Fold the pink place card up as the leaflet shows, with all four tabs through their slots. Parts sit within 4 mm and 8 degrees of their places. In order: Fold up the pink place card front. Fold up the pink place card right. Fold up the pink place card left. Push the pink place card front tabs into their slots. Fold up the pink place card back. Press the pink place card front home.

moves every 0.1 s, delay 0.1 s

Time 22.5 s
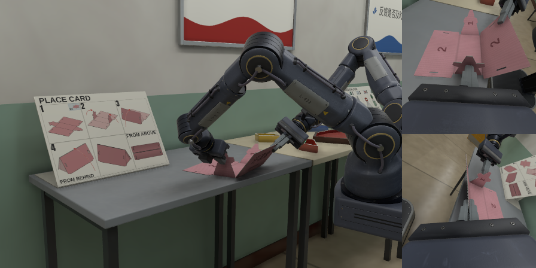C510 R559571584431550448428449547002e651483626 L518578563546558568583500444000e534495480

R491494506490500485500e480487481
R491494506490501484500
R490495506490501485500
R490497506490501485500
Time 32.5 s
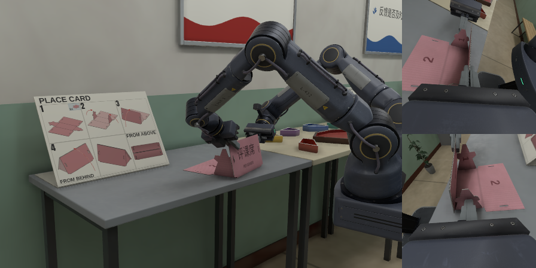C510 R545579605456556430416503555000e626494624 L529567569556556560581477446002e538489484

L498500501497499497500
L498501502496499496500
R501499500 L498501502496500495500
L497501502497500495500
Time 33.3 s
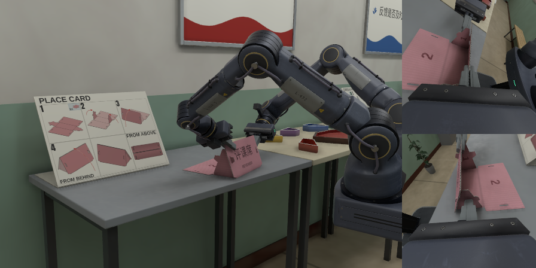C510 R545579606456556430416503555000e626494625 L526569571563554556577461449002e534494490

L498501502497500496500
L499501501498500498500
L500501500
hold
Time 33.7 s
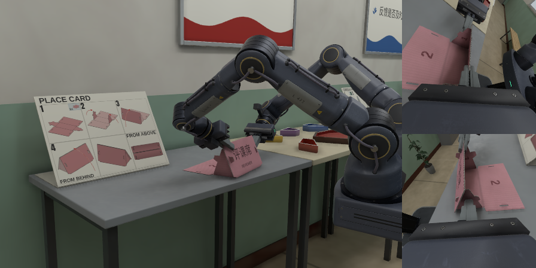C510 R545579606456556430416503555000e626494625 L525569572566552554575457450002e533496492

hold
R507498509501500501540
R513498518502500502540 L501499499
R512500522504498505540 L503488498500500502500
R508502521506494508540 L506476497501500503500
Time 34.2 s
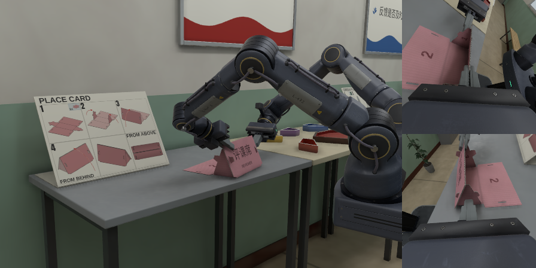C510 R549579612455557431416498554000e630494626 L525567571565553554576458450002e534495491

R501504513507492511540 L515466492501500503500
R494506505508491512540 L522462486
R490507498508491511540 L524465484501500500500
R488506493506492510540 L521472486
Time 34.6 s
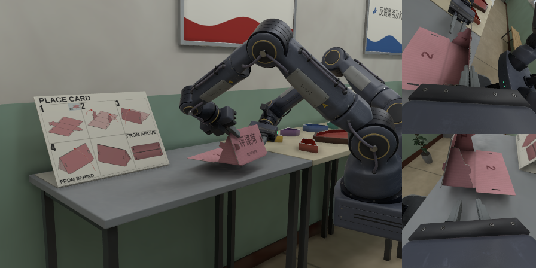C510 R547582616454557432411478541055e629498629 L534552566563554555577461450002e544483484

R487503486504495506540 L513483492500500500500
R487498483502498502540
R491490488501499501500 L500502499
R496483498501499501500 L498506500
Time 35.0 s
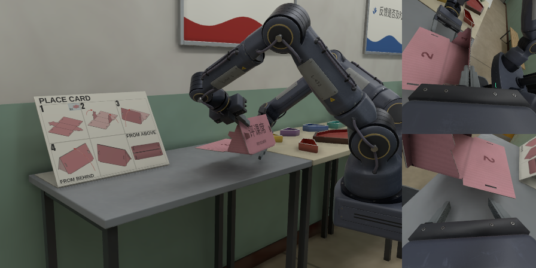C510 R542581610455557432411471535110e626499627 L536548564563554555577461450002e547480482

R499483502501499502500 L497512502
R500487501502498503500 L494519504
R501492500502497504500 L491525506
R503497500503496505500 L489527508
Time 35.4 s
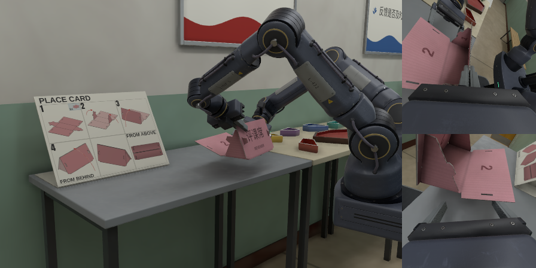C510 R541576611455558432411468532109e627496627 L534555566563554556577461450002e543484484

R505501499503496505500 L488527509
R507503497502497504500 L487525509
R508503495 L488520508e485520509
R508501492499501499500 L491514506
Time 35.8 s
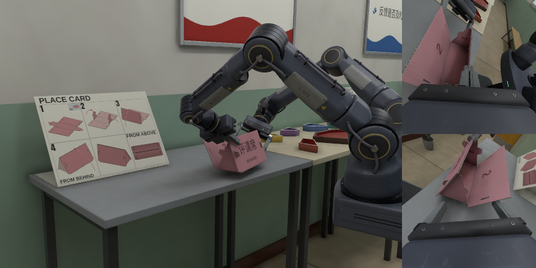C510 R543577610454557432412462527110e629496627 L528566570564553555577461449002e535493489

R506493484496505494500 L495507503
R503486476493508489500
R499487477492510488500 L501500500
R497493483492510488465
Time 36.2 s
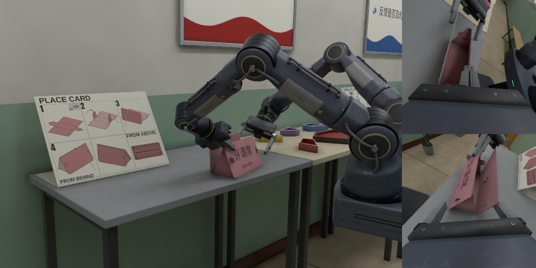C510 R544573601454557432411477540110e630490623 L526569571564554555577461449002e534495490

R496497489492510487500
R495499493492510488460
R494500498494508491460
R495500503496505494460
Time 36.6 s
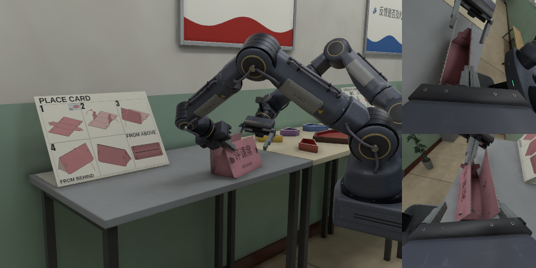C510 R542572598455557432415496553106e627489621 L526569571564554555577461449002e534495490

R497499502498502497460
R499499501500500500473
hold
R502499499500500500484
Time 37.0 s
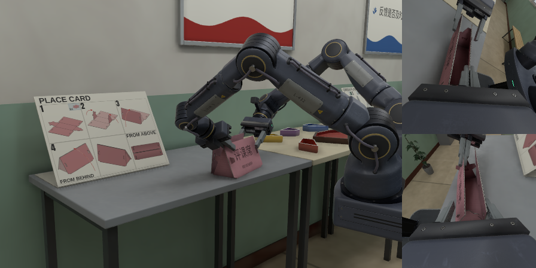C510 R541572599455557432417500555063e626490621 L526569571564554555577461449002e534495490

R502499499
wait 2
L500499500500499500515
L500499500500499500511
hold
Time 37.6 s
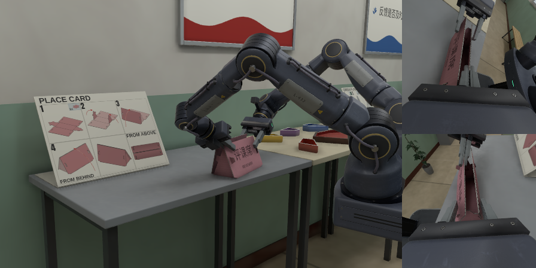C510 R541572599455557432417500555054e626490620 L526569571564554555577460450002e534495490

hold
hold
R501499500500500500497
R501499500500500500509 L499495499
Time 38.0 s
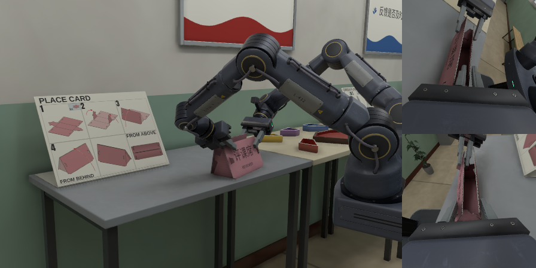C510 R541572599455557432417500555054e626490620 L526569571564554555577460450013e534495490

L493486497
L489476494
L488469488
R501500499500500501490 L492468481
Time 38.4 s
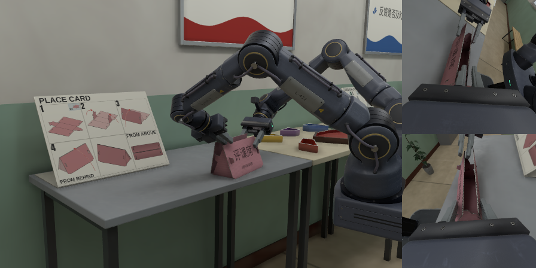C510 R541572599455557432417500555054e626490620 L521558567563554556577461450013e536492489

R502500499 L498469473
R503499499500500500490 L503475473500501500540
R503499498500500500490 L503483481500501500540
R502499498500500500490 L502490489500500500540
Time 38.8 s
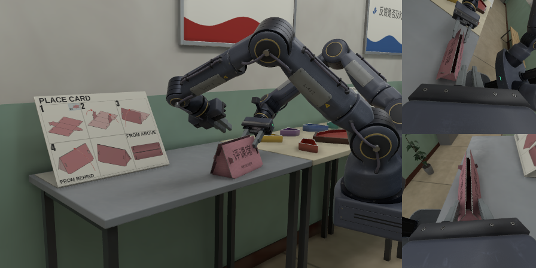C510 R542572599455557431417500555044e627490621 L521549558564554555577461450013e541486482

R502499499 L502496496500500500540
L501499499500500500540
L501499500500500500540
L501499500500500500533
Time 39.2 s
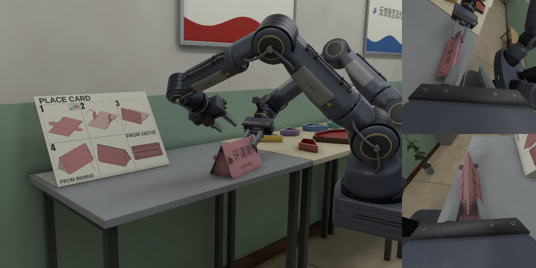C510 R542572599455557431417500555035e627489621 L521548557563554555577461450053e542485481

hold
hold
hold
hold
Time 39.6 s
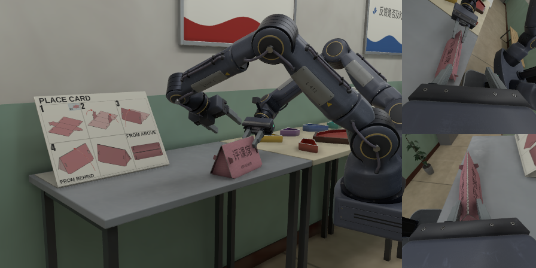C510 R542572599455557431417500555035e627489621 L521548557564554555577461450080e542485482

hold
hold
R501499500500500500525
hold
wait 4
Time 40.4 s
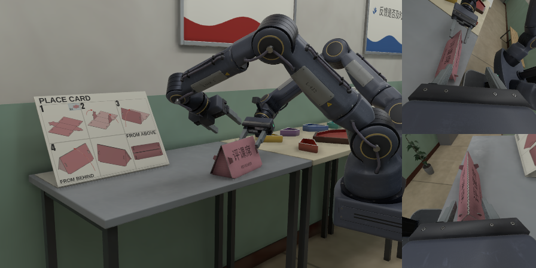C510 R542572599455557431417500555060e627489620 L521548557564554555577461450080e542485482

R503496502
R506490508
R510483514
R513477518
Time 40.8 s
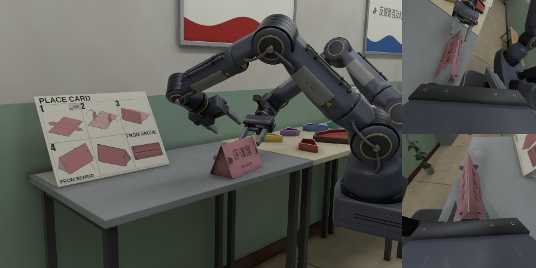C510 R545567603455557432417500555060e630487620 L521548557564554555577461450080e542485482

R514473520500500500520
R515470522
R516470522
R515470521
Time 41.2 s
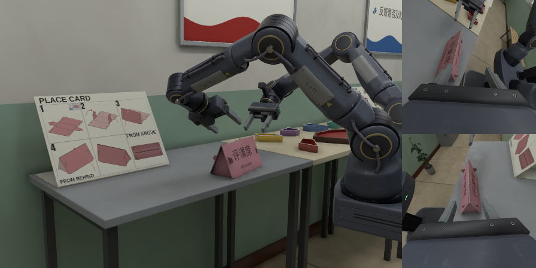C510 R550556611455557432417500555060e637482619 L521548557564554555577461450080e542485482

R512475517
R509482512
R506490506
hold
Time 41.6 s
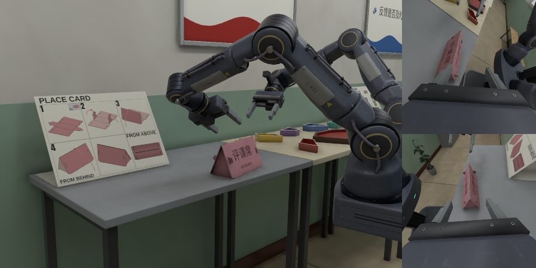C510 R554548617455557432417500555080e641480619 L521548557564554555577461450080e542485482

R501498500
R501499500
hold
hold
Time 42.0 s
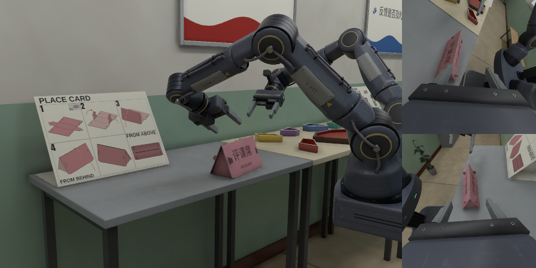C510 R554548617455557431417500555080e641480619 L521548557564554555577461450080e542485482

hold
hold
hold
hold
